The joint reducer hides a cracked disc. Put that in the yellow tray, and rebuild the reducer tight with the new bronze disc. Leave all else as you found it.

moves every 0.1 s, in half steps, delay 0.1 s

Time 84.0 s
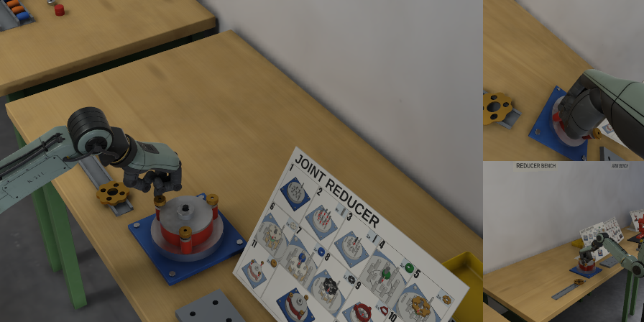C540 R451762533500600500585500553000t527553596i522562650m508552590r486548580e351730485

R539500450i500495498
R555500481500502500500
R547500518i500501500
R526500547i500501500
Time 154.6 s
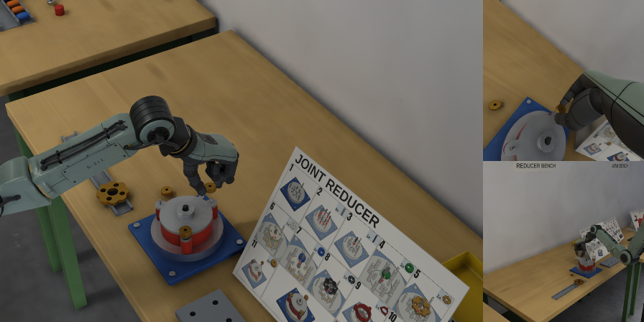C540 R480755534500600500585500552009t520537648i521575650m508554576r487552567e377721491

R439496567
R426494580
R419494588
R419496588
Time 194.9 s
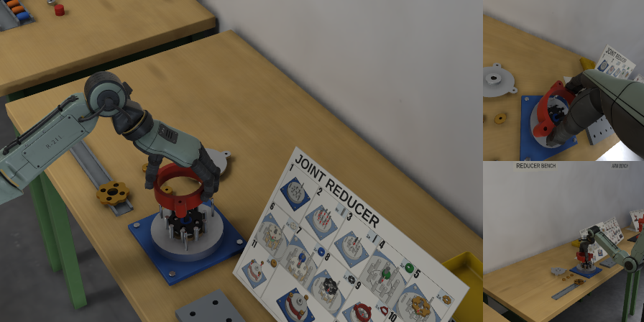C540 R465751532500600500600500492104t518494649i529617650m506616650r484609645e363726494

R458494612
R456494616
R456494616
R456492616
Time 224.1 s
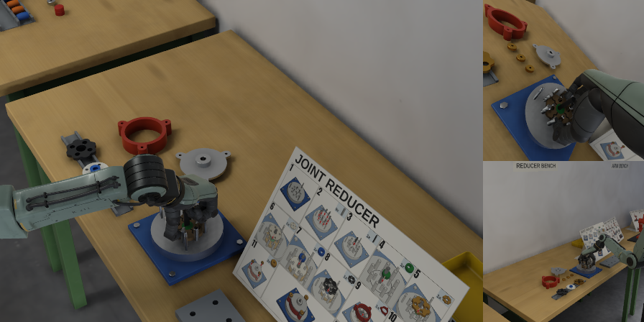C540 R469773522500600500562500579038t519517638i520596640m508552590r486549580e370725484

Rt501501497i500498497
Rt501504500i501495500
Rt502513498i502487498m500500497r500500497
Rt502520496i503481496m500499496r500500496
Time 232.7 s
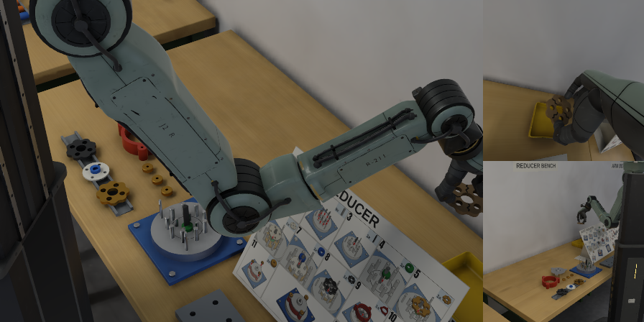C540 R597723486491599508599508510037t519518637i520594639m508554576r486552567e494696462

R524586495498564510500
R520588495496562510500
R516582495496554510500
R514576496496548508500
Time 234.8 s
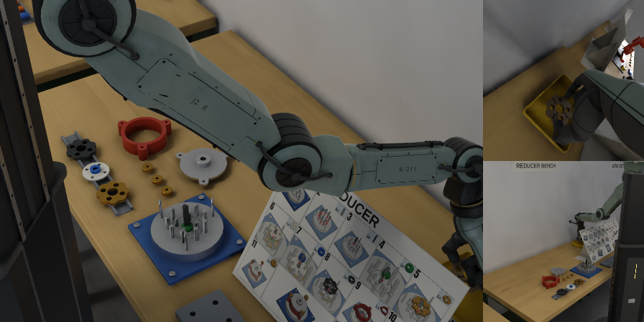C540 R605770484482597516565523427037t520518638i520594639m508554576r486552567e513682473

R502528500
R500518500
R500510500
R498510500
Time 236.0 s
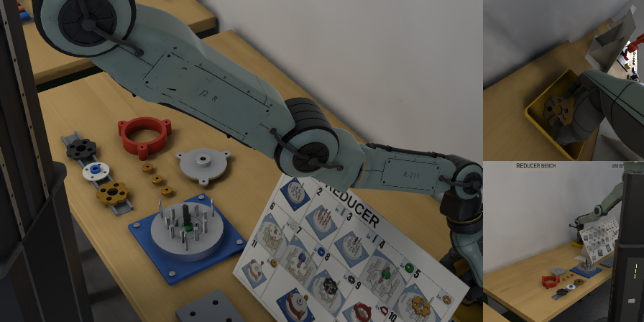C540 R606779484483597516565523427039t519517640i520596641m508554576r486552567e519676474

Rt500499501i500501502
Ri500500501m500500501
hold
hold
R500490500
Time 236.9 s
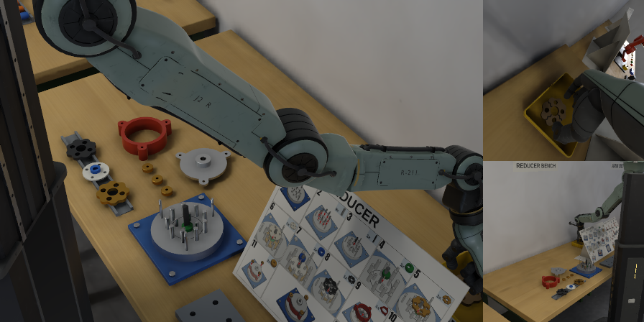C540 R606772484483597516565523427041t519515642i520598644m508553580r486550571e515680473

R496434502502488498500m500500507r500499506
R492432504500480496500r500499504
R486434506502472494500m500500503r500499503
R484434509502468494500
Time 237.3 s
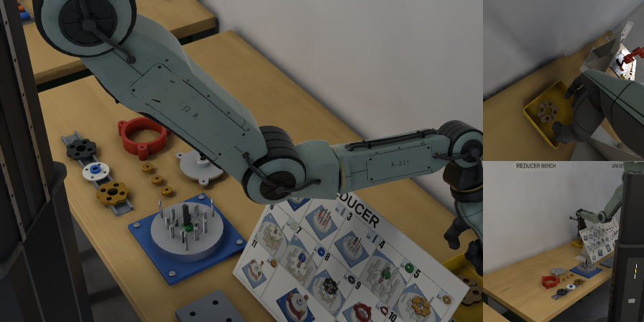C540 R605758484484598515571522433041t519515642i520598644m508553588r487549578e506687471

R478434511502466492500
R473430515502462492500
R465428519502458492500
R453424526502454492500
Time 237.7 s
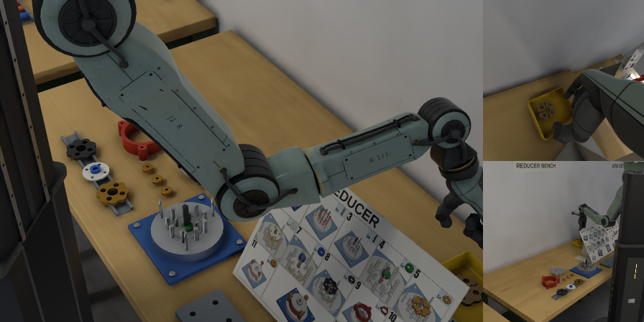C540 R599741487488599511589516458041t519515642i520598644m508553589r487548579e496694468

R441422530500450492500
R433426534500450492500
R427432539500450492500
R421438541500452494500
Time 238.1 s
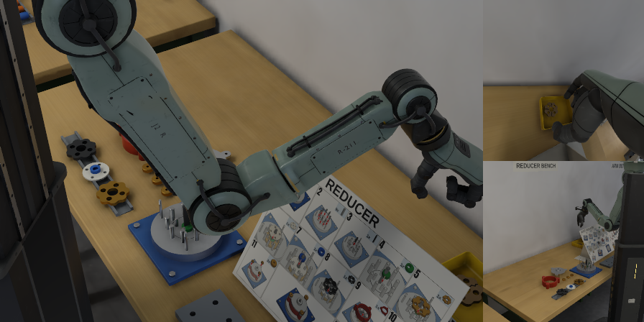C540 R586724494492599507599508493041t519515642i520598644m508553589r487548579e486699466

R415444543500454494500
R412450545498456496500
R410454545498458496500
R408458547498458496500
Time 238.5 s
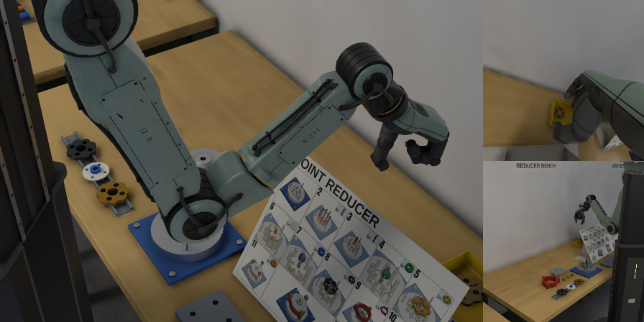C540 R567712504497600503596502527041t519515642i520598644m508553589r487548579e476703465

R406464547498460498500
R417470543498466500500
R431478536498472500500
R451486526498480500500
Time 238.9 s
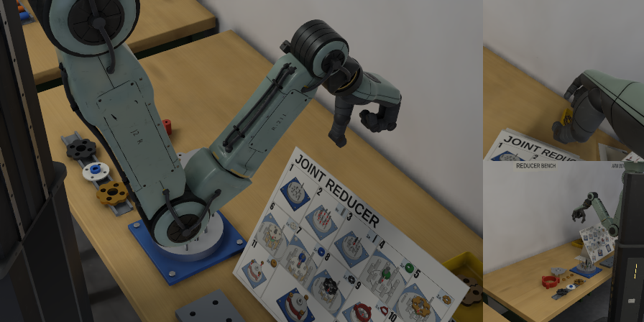C540 R548704513500600500585500552041t519515642i520598644m508553589r487548579e468705465

R471492515500488502500
R486496508500494502500
hold
hold
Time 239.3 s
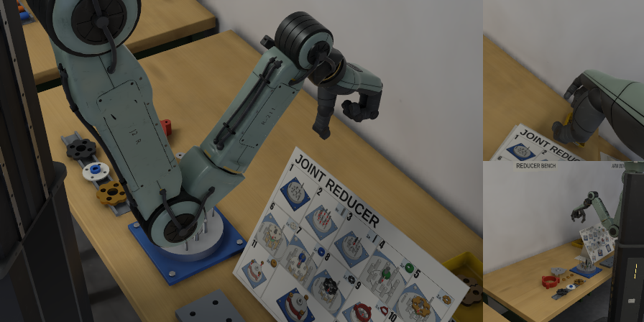C540 R542703516500600499581500559041t519515642i520598644m508553589r487548579e466705465

hold
hold
hold
B494500502
B486500505
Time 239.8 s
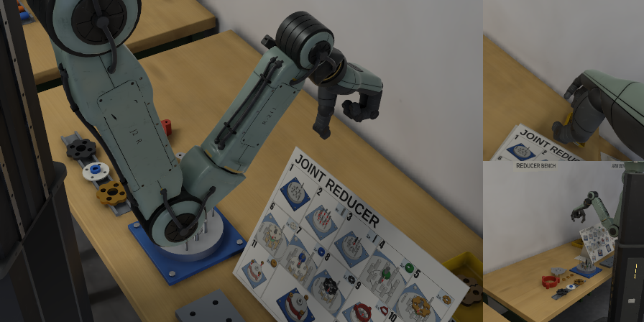C540 R542703516500600500581501559041t519515642i520598644m508553589r487548579e467705465

R494498502 B477500509
B470500513
B463499516
B456499519
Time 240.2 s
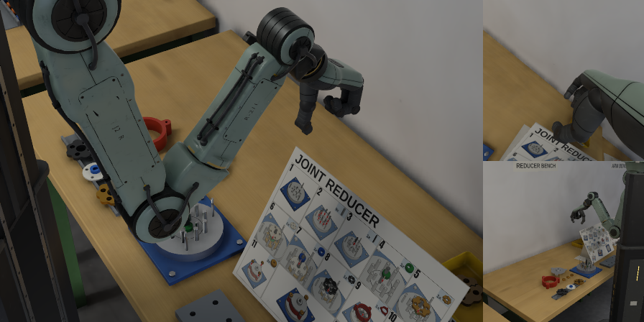C540 R532703521499600500579501561041t519515642i520598644m508553589r487548579e457705468

B450499519
B446499521
B444499523
B441499524
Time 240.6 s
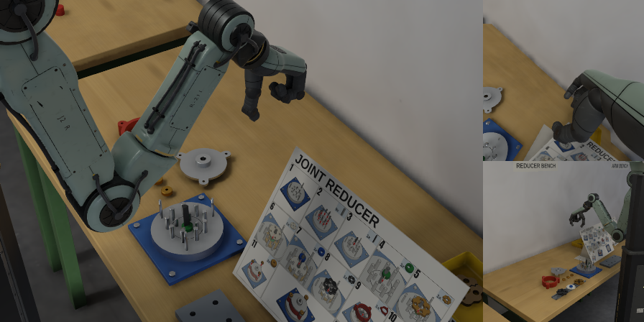C540 R507703532499600500575501566041t519515642i520598644m508553589r487548579e436705475

B439499525
R500500500 B439498525
B441498525
B442499522
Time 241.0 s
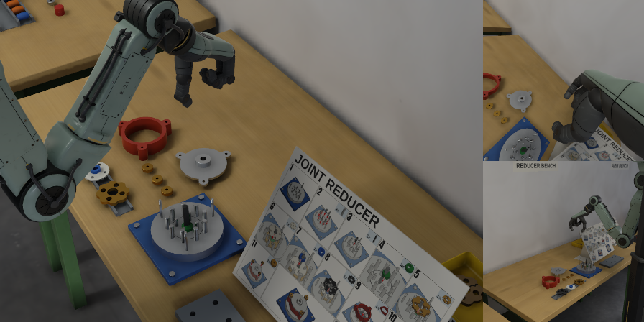C540 R474703543500600499570501571041t519515642i520598644m508553589r487548579e408705480

B446499520
B451499520
B456499518
R504500499 B462499515
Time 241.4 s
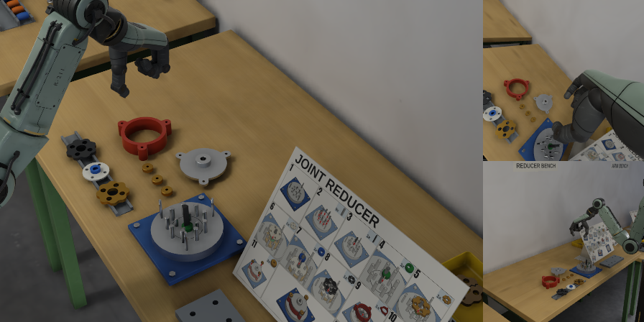C540 R444703551500600499565500576041t519515642i520598644m508553589r487548579e383705484

B470499512
B477500508
B485500504
B493500503
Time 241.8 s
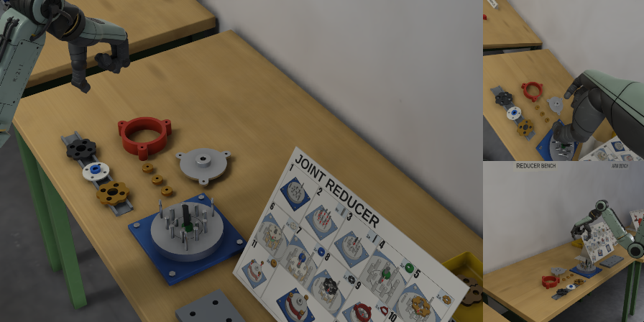C540 R427702554500600499562500578041t519515642i520598644m508553589r487548579e368705485

hold
hold
hold
hold
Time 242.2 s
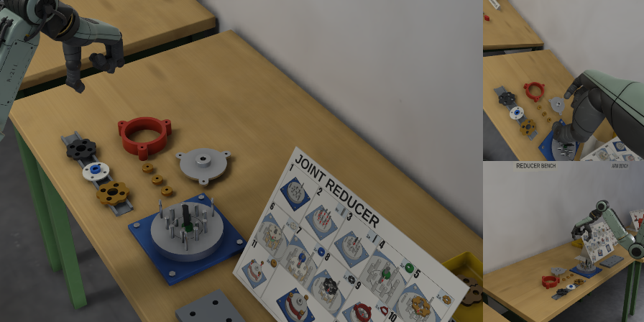C540 R425703554500600499562501579041t519515642i520598644m508553589r487548579e367705485

hold
R498510500t501501498i500499498
R500526500t501505499i500495499m500500499r500500499
R502548500t501501498i500499498m500500501r500500501
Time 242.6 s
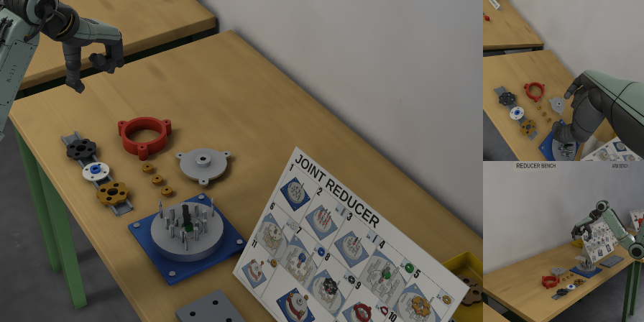C540 R425703554500600499562501579040t519516641i520597643m508553589r487548579e366705485

R500566500t500504500i500496500m500499500r500501500
R498578500t501509499i501491499m500500497r500501497
R499584498t500498499i500501498m499500500r500499500
R499588498m500500501r500499501
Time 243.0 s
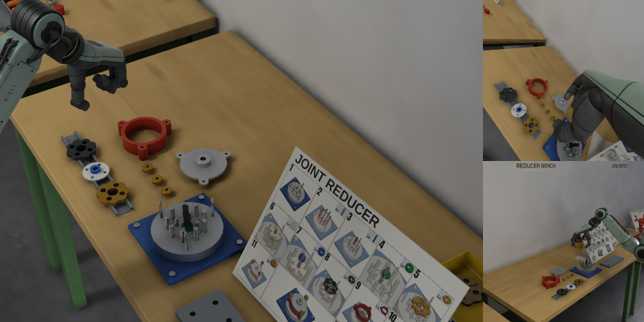C540 R425717555499600499562501579031t520521640i520591642m508552588r486549578e360707478

R500588500
R500588500
R498586500
R498586500
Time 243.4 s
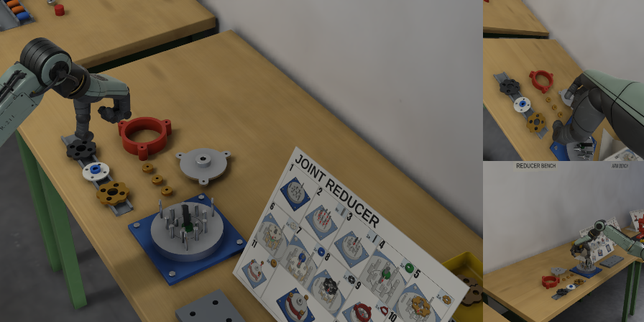C540 R425737555499600499562501579038t520517639i520595640m508552589r487548579e353707472

R500588500
R498588500
R500586500
R500582500
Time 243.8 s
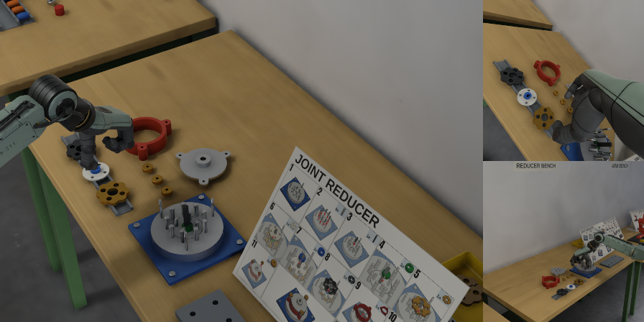C540 R425756555499600499562501579038t520516639i520595640m508552589r487548579e350707468

R498574500
R498552500
R500532500
R500514500
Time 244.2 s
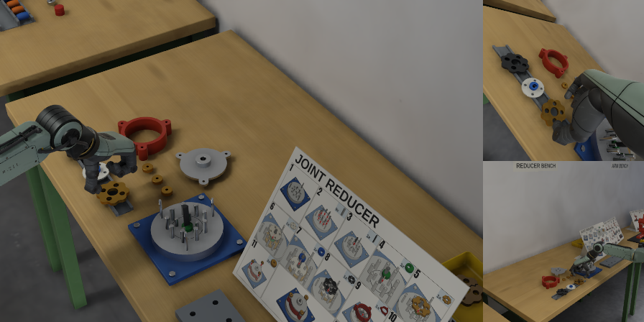C540 R425772555499600499562501579038t520516639i520595640m508552589r487548579e349707468

hold
hold
hold
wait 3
R502506500
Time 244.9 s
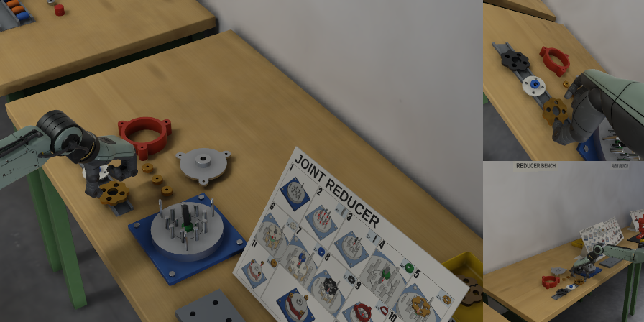C540 R425774555500600499562501579038t520516639i520595640m508552589r487548579e349707468

R501514502
R501520502
R500524500
R500520500
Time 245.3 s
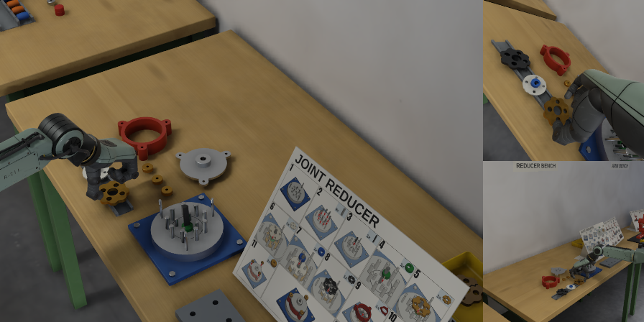C540 R425776555500600499562501579038t520516639i520595640m508552589r487548579e350707469

R500516500
R500510500
hold
Ri500501501
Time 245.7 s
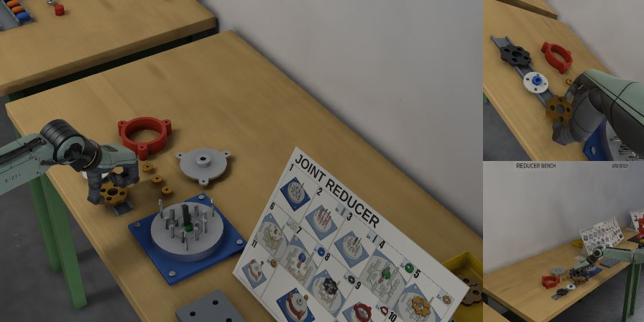C540 R425779555500600500562500579038t520516639i520595639m508552589r487548579e350707469

Rt500502497i500499498
Rt500505499i500496499
Rt501513498i502488498m500500497r500501497
Rt502520497i503481496m500500496r500500496
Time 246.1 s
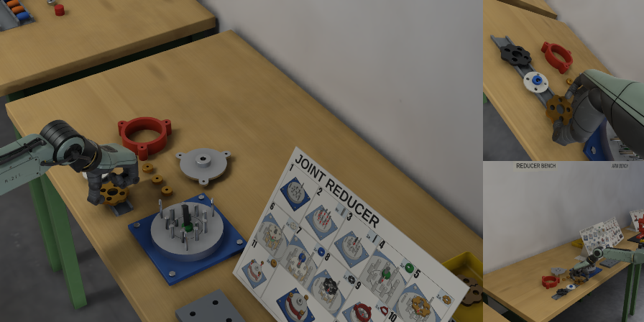C540 R425779555500600500562500579037t520517637i520595638m508552589r487548579e350707469

Rm500500496
Rt501519497m500500496r500500497
Rm500500496r500500497
Ri502482496m500500496r500500497
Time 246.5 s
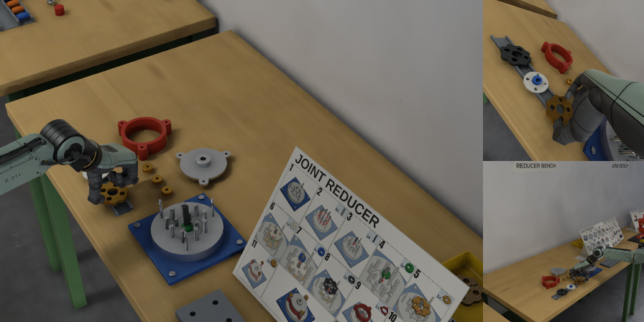C540 R425779555500600500562500579037t520518638i520595639m508553584r487548575e350707469

Rt501518496m500500496r500501497
R500506498m500500496r500501497
R500502498
R500496498m500501497r500501497
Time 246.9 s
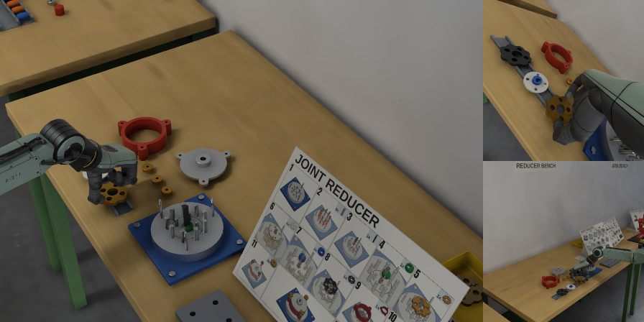C540 R425779555500600500562500579037t520518638i520595639m508553579r486549571e350707469

R500488500
R500480500
Rt503519496r500502499
R500494500
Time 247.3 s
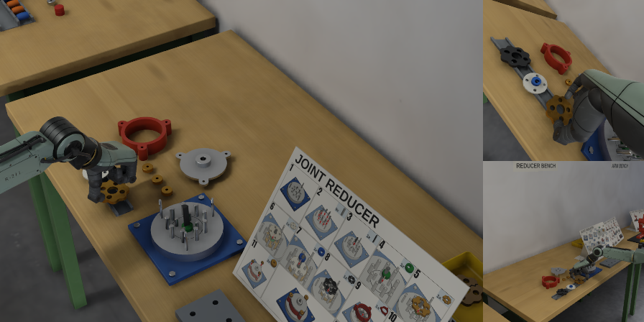C540 R425777555500600499562501579037t519518638i520595639m508554576r486550568e350707469

hold
hold
R500486500
R500470500
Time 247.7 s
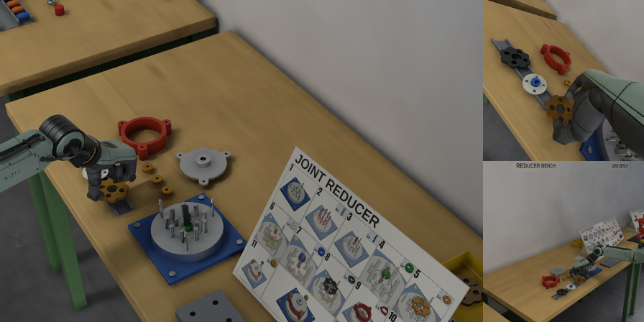C540 R425777555500600499562501579037t520518638i520595639m508554576r486552567e350707469

R502446499
R508426494
R526416480i503481495
R548420464
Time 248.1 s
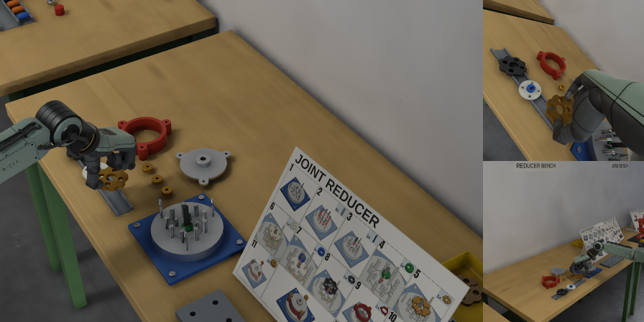C540 R426765554500600500562500579037t520518638i520595639m508554576r486552567e349707468

R575444444
R597470431
R608488422500502502500
R608494420
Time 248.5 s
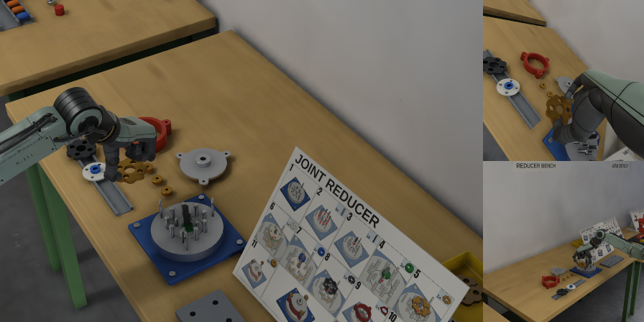C540 R441753543500600500562500579037t520518638i520594639m508554576r486552567e354707472

R599498425
R585498439
R563502454
R541510469499502498500
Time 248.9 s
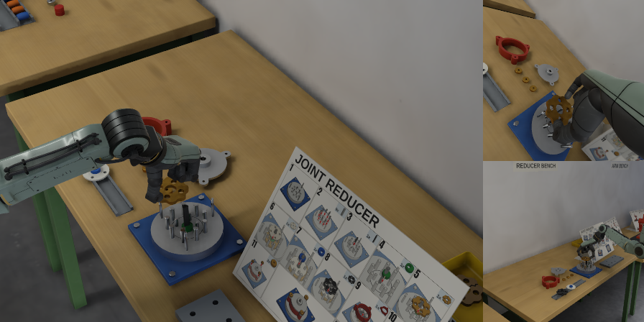C540 R463753527499600500562500578037t520518638i520594639m508554576r486552567e367706475

R520530484
R505546497
R500542500
R498530500
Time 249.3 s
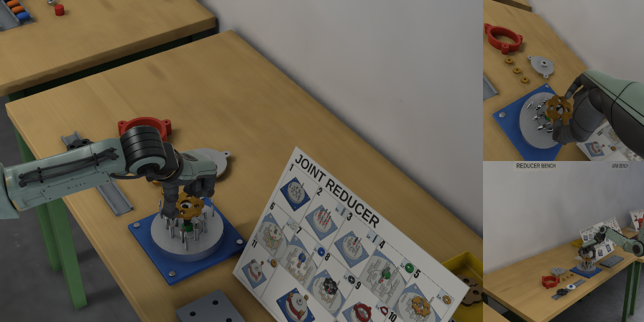C540 R469759523499600500563501578037t520518638i520594639m508554576r486552567e371705475

R498516500
hold
hold
hold
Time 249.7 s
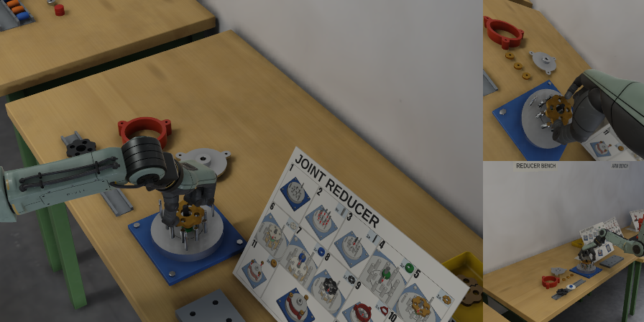C540 R469764523500600500563500578037t520518638i520594639m508554576r486552567e371705475

hold
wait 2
R502500500500498500500
R502504500
R500506500500498500500
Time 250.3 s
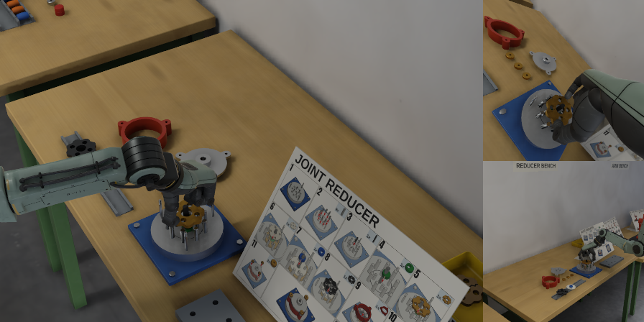C540 R469764523500600500562500578037t520518638i520594639m508554576r486552567e371705475

R500504500
R500504500
R500506500
hold
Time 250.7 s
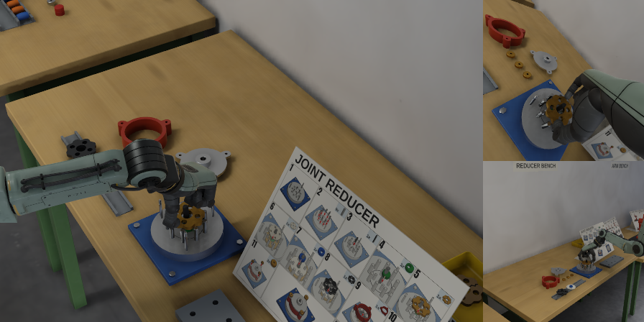C540 R469765523500600500562500579037t520518638i520594639m508554576r486552567e371705475

R500500500
hold
hold
R500506500
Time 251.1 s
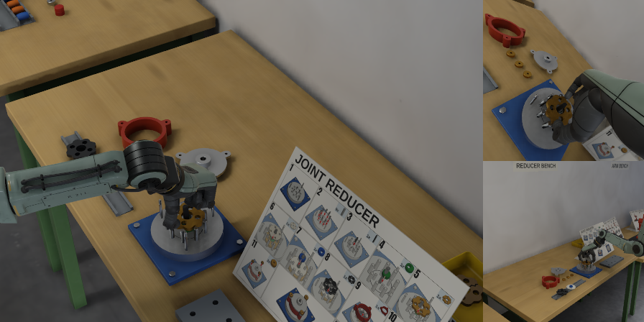C540 R469766523500600500562500579037t520518638i520594639m508554576r486552567e371705475

R500512500
R500514500
R500516500
R500514500500502500500
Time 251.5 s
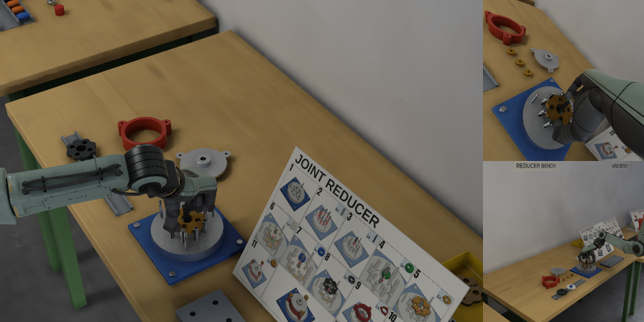C540 R469769523500600500562500579037t520518638i520594639m508554576r486552567e371705475

R500510500500504500500
R500506502500504500500
R500504502
R498502500500496498500
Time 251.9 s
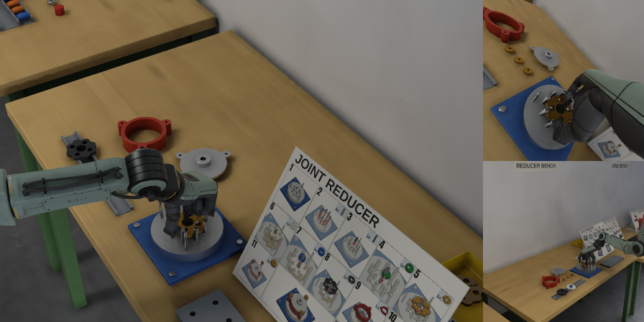C540 R469771523499600500563501577037t519518638i520594639m508554576r486552567e371705475

R496500499500490498500
R500500500500498500500
R504500501500508500500
R500500500500502500500
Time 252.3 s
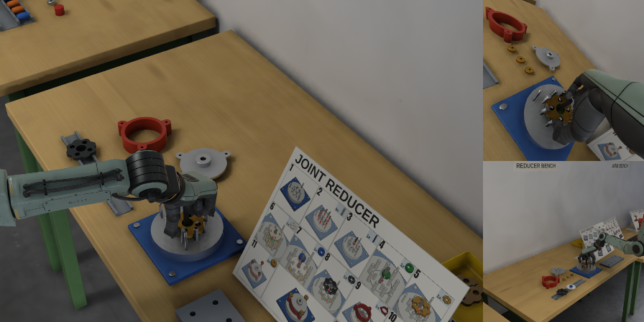C540 R469771523500600500562500579037t520518638i520594639m508554576r486552567e372705475

R497500497500492500500
R500500498500498500500
R504500501500508500500
R500498500500502500500
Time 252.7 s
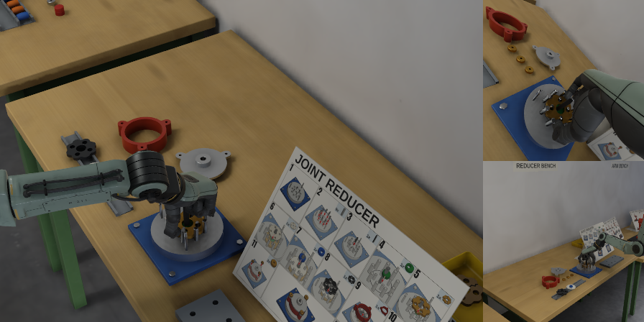C540 R469771523500600500562500579037t520518638i520594639m508554576r486552567e372705475

R497498497500492500500t501520495
R500500500500498500500
R504500501500510500500
R502500500500506500500
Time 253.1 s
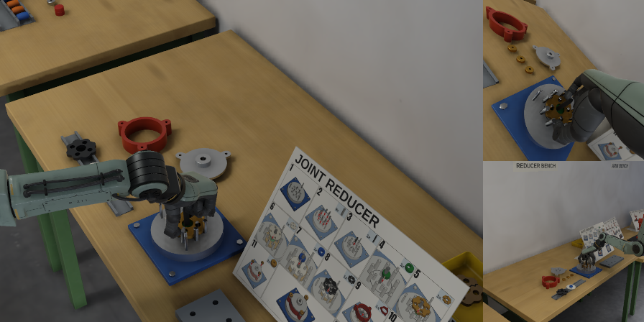C540 R469772523500600500562500579037t520518638i520594639m508554576r486552567e372705475

R498502500500496500500
hold
hold
hold
